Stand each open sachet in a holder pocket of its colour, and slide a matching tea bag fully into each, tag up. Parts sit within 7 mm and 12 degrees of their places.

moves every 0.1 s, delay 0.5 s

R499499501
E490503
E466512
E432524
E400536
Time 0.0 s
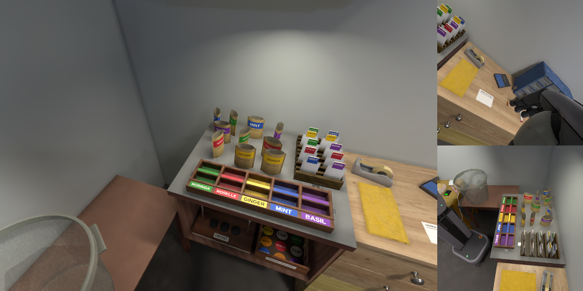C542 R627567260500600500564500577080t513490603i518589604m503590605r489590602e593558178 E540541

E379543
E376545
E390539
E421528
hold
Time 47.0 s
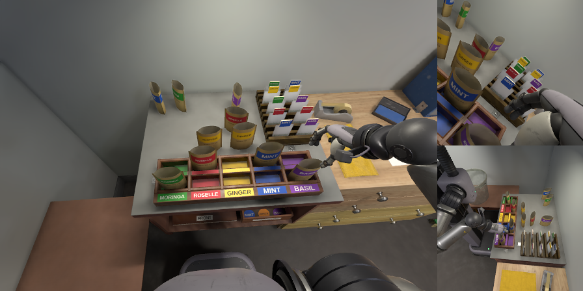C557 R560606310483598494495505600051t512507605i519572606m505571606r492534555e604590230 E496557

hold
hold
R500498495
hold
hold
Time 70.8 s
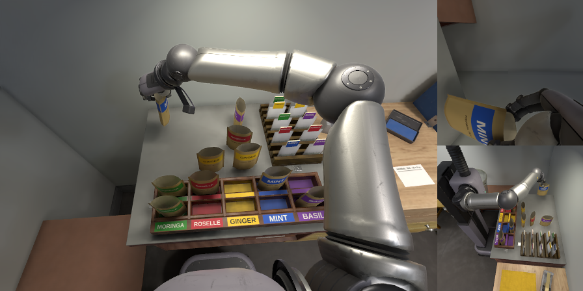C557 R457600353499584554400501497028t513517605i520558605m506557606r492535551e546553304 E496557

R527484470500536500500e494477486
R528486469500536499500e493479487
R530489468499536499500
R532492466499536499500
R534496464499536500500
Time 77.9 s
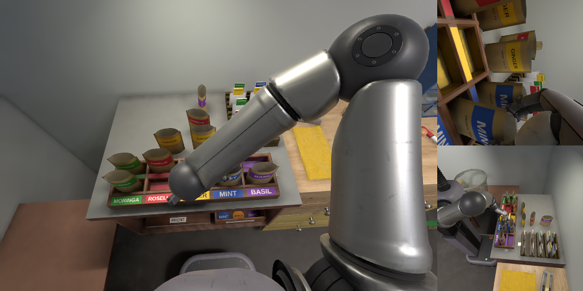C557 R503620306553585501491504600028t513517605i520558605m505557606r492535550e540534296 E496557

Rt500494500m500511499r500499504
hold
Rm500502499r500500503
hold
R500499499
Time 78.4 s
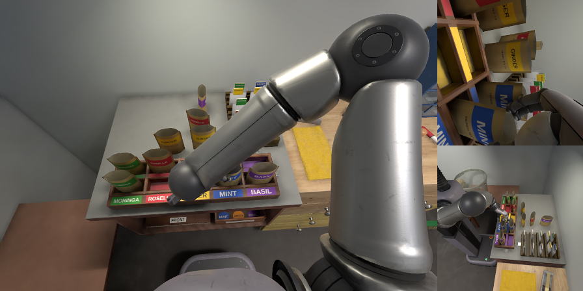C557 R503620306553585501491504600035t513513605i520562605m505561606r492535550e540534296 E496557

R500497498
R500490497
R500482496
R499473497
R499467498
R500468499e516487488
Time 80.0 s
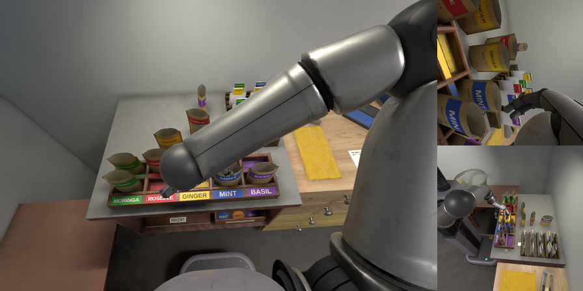C557 R504605305553585501491504600051t513507605i520571605m505571605r492534555e546526290 E496557

R461495533502503515500e499524518
R453492546503505520500e499531521
R452491557503508523500e499538524
R457491566503511524500e499543524
R468494572503514523500e499546522
R482499573503517521500e500546518
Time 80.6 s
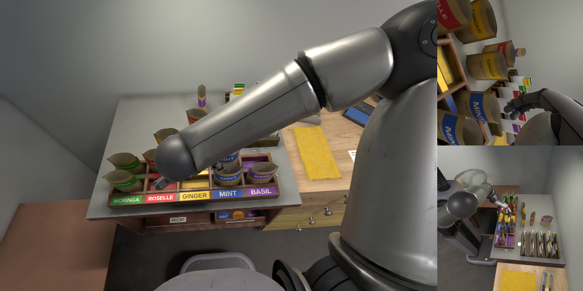C557 R498605309547588501492503600051t513507605i520571605m505571605r492534555e546528292 E496557

R495505569502517517500e501543514
R505509559502517513500e500539511
R509510545501514509500e501531507
R509508529501509506500e502520504
Re501510502
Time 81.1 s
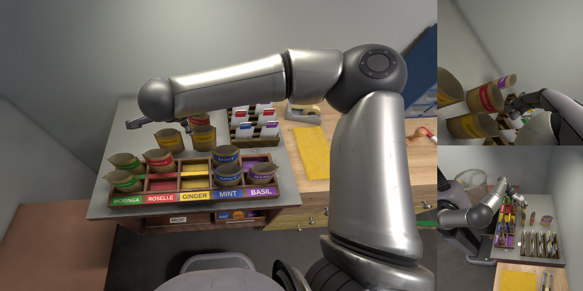C557 R479602335517599500507499600051t513507605i520571605m505571605r492534555e545544301 E496557

R502501504501502501500
hold
hold
hold
R499509499
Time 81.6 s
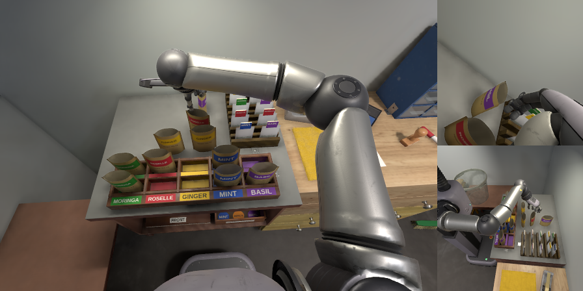C557 R481606356500600499527501596051t513507605i520571605m505571605r492534555e545559305 E496557

R499519499
R499527499
R500525499
R500517499
R500508499
R499502499e502505500
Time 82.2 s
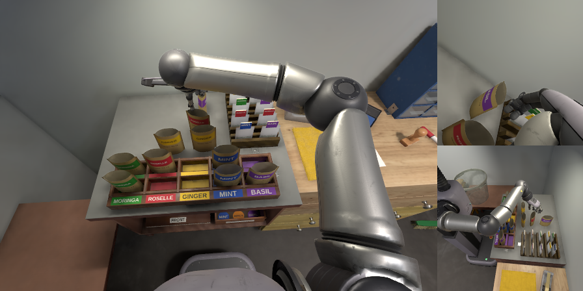C557 R481607357500600500528500596051t513507605i520571605m505571605r492534555e545560306 E496557

hold
hold
hold
hold
hold
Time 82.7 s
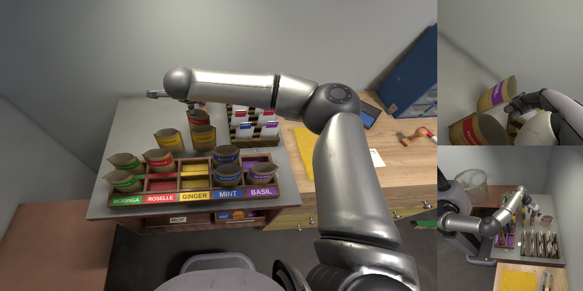C557 R481616357500600500528500596051t513507605i520571605m505571605r492534555e545564306 E496557

hold
R500498499
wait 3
R499514499500499500500t500503500i500496500m500496500
R499525499t500504500i500495500m500495500
R499524498m500495500
R499512499500499500500t500504500i500495500m500495500
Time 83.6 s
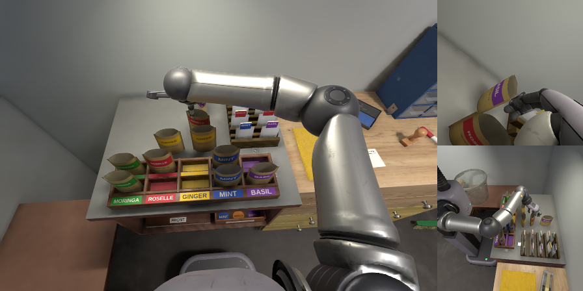C557 R481616357500600500528500596051t513507605i520571605m505571605r492534555e545565306 E496557

Rt500504500i500495500m500495500
Rt500504500i500495500m500495500
R500499499t500504500i500494500m500495500
Rt500505500i500495500m500495500
Rt500505500i500494500m500495500
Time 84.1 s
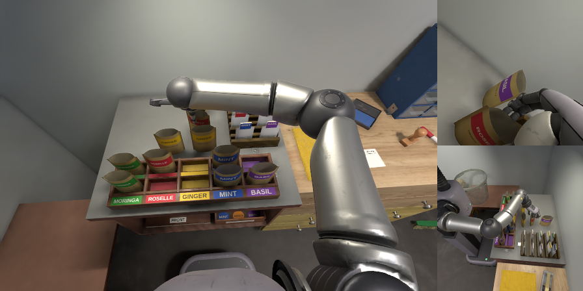C557 R481622357500600500527500596043t513511605i520566605m505566605r492534555e545567306 E496557

R500497499t500506500i500494500m500495500
R499487499t500503499i499498499m500499499
R499474499t500507498i499498499m500498499r500500499e501490499
R499456499r500500497e501482498
R500442499t500508499i500496500m500497500e501477497
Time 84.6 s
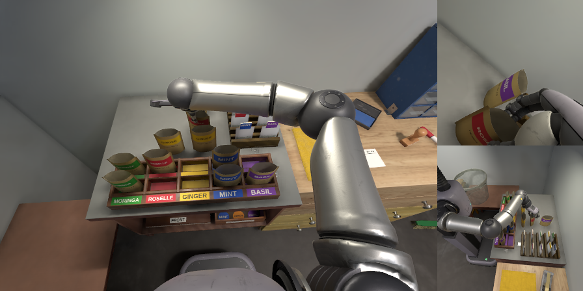C557 R481623357500600500527500596030t513516605i520559606m505559605r492534555e545568307 E496557

R500430499m500496499e499468495
R498427496t501506499r500500498e496467494
R491437480500497500500e496471494
R482453462499494500500e496477494
R474474444498491500500e496485496
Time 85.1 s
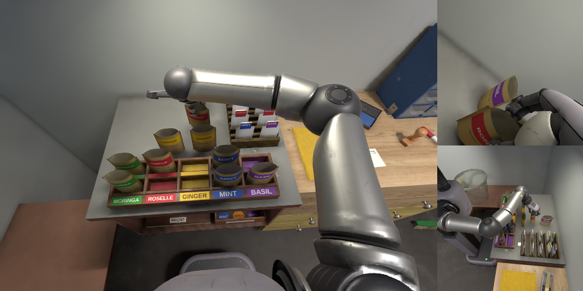C557 R481613357500600500526500596028t513517604i520558605m505558605r492534553e546564306 E496557

R470488434497488500500e493490498
R467497429497486500500e490488497
R467500428497485500500e486483495
R467501427497485500500
R467503428497486500500
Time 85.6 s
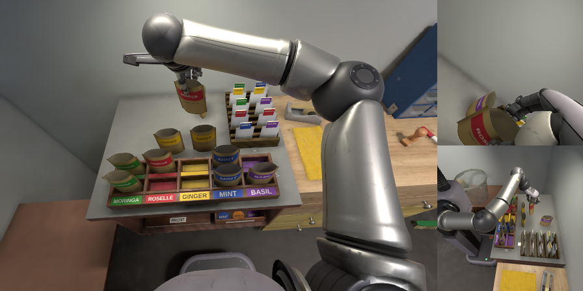C557 R478587349499600499523501597028t513517604i521557606m505558605r492534551e545552304 E496557

R471515437497489500500e474497499
R477530450498493500500e474507502
R486546470498496500500e481518506
R493554486e488522507
R498549496e494522507
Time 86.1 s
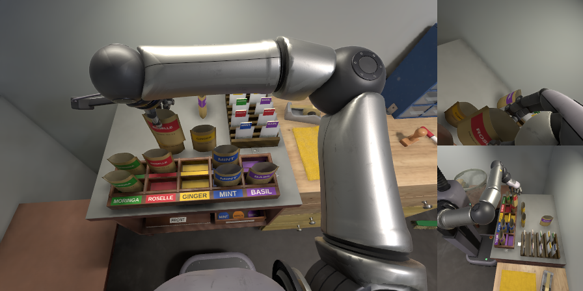C557 R464586320500600496502504600028t513517604i521557606m505558605r492534551e540546302 E496557

R500538499e496518505
R500522499
hold
hold
hold
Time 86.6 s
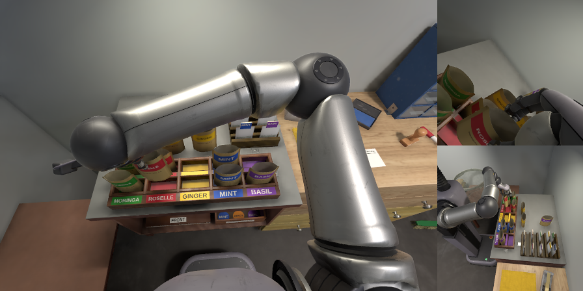C557 R456601303501600493493507600028t513517604i521557606m505558605r492534551e531548303 E496557

hold
R500504500500501500500
R500511501500502500500
R499521501
R499528502
R499526501e497514503
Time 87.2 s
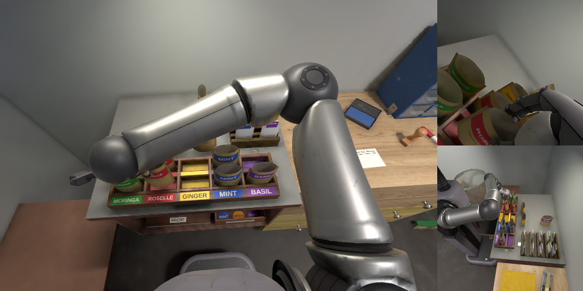C557 R456609303500600493493507600028t513517604i521557606m505558605r492534551e530553304 E496557

R500520500
R500510500
hold
hold
hold
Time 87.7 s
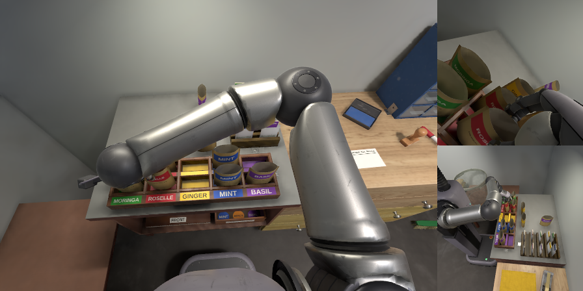C557 R456616304500600493495507600028t513517604i521557606m505558605r492534551e529555305 E496557

hold
hold
R500500500
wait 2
Rt500503500i499498500m500499500
Rt500501500i500500501m500500501
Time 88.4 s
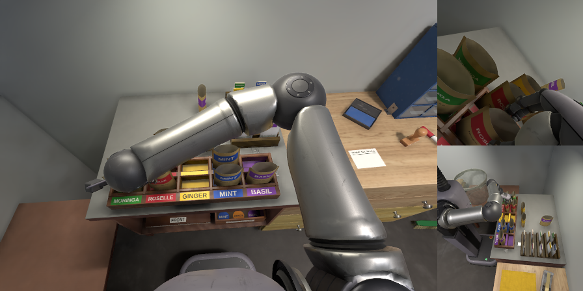C557 R456620304500600493495507600028t513517604i521557606m505558605r492534551e528558305 E496557

Rt500498500i500502500m500502500
Rt500497500i500503500m500503500
Rt500496500i500504499m500504499
Rt500493500i500511499m500509500r500500501
Rt500492500i500512499m500511500r500500503
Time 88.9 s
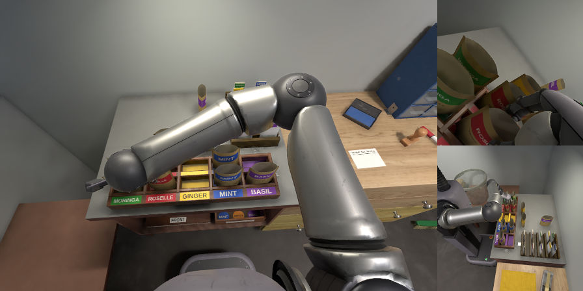C557 R456620304500600493495507600028t513517604i520557606m505558605r492534551e529558306 E496557

Rt500495500r500500504
Rt500498500i500504500
hold
R500499499r500500501
R500498498
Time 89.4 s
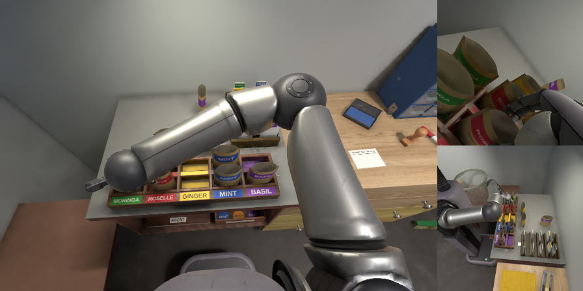C557 R456620304500600493495507600038t513512605i520563606m505563605r492534551e529558305 E496557

R500492497
R500482496
R501474506501499500500
R502470524501498500500e514489499
R503474545503497500500e519493500
R505484562504496500500e520499501
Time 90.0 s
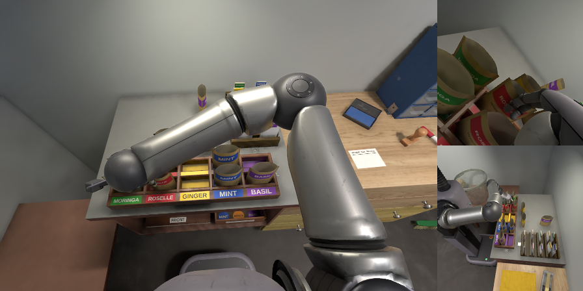C557 R456620304500600493495507600052t513507605i520572606m505571606r492534555e529558305 E496557

R506496569505495500500e518505502
R505504567505495501500e514508502
R505512553e508512503
R502519533e502514503
R501519516
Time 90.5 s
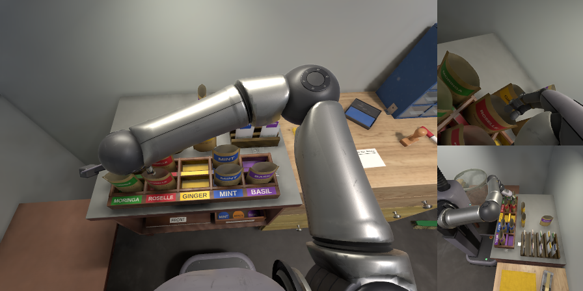C557 R457611310500600494493506600052t513507605i520572606m505571606r492534555e532554305 E496557

R500513505
hold
hold
hold
R499513498500499500500t500504500i500497500m500496500
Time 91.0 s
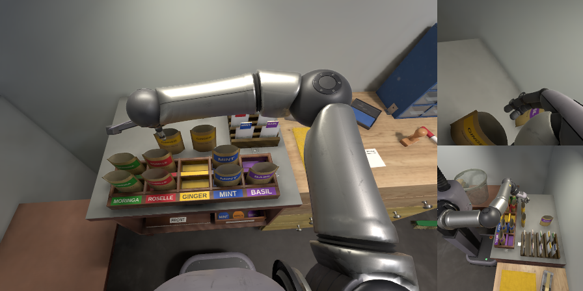C557 R459612335500600499488501599052t513507605i520572606m505571606r492534555e537557306 E496557

R499524498t500505500i500496500m500495500
R499523498500498500500m500495500
Rt500504500i500496500m500495500
Rt500504500i500495500m500494500
Rt500504500i500494500m500494500
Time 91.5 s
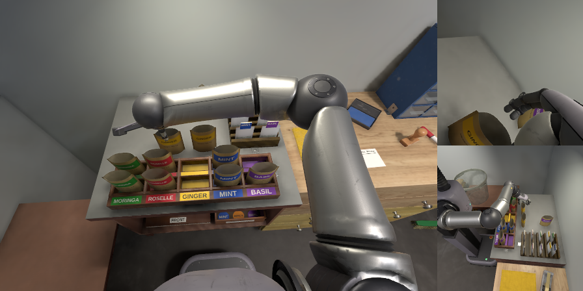C557 R459616337500600500488500599051t513507605i520572606m505571606r492534555e537559306 E496557

Rt500504500i500494500m500494500
Rt500504500i500494500m500494500
Rt500504500i500493500m500494500
R500497499t499500500i500493500m500499500
R500486499
